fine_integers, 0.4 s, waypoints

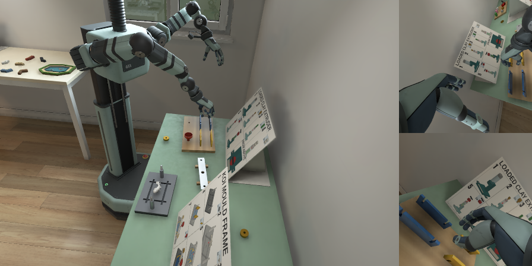R 499 125 117, 0 1 -100, 84 55 0, 22, tips 13 22 104, 20 57 105, 5 57 105, -9 34 56. L 400 299 330, 0 0 -100, -100 0 0, 81, tips 13 10 103, 18 -89 104, 3 -89 105, -11 -90 102. Base. Camera 1057 -772 792, -44 67 -60, 81 58 6
49943,12493,11655,-14872,-27594,-128,2189,1267,2230,10447,1982,5675,10527,536,5683,10519,-881,3403,5553,40022,29945,32986,22213,-22207,-16,8060,1262,1028,10332,1775,-8899,10427,333,-8947,10526,-1056,-9014,10208,0,0,0

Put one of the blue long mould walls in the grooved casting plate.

48600,19480,10463,-14384,-27823,-140,2187,1278,2221,10452,1982,5668,10528,536,5676,10522,-881,3402,5563,40046,29912,32965,22217,-22219,-18,8060,1259,1027,10332,1776,-8898,10427,333,-8947,10526,-1057,-9014,10208,12,8,-2
